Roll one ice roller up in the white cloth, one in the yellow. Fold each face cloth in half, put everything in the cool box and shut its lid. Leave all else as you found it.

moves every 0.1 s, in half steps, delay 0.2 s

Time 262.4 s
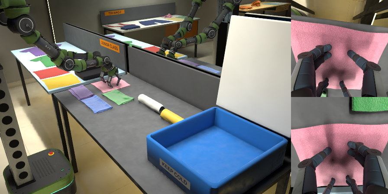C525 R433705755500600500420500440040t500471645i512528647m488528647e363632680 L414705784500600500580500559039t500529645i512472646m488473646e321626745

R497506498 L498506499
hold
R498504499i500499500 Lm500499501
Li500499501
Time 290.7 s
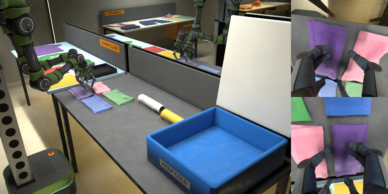C525 R386694722492600495420490441043t500469645i512530646m488529647e330652643 L370694751492600494580510559044t500531645i512470647m488470647e277651727

R495546497 L495546497
R497540498 L497540498
R498534499 L498534499
R498522499 L498522499
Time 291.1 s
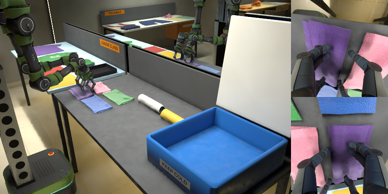C525 R385701721490599493420487441043t500469645i512530646m488529647e330652643 L369701750490599493580512559044t500531645i512470647m488470647e276651727

hold
hold
hold
hold
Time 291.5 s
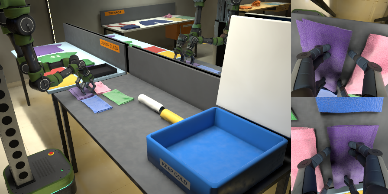C525 R385705721490599493420487441043t500469645i512530646m488529647e330652642 L369705750490599493580512559044t500531645i512470647m488470647e276651727

R498500499
R498502499 L498500499
R498504499 L498502499
R498506499
R498506499 L498502499
R498506499
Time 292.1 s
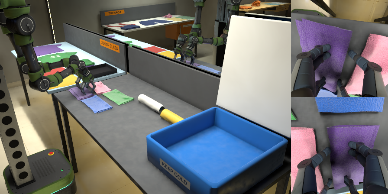C525 R385706721490599493420488441043t500469645i512530646m488529647e330652642 L369705750490599493580512559044t500531645i512470647m488470647e276651727

R498508496 L498502499
hold
R498506496t500498501
hold
hold
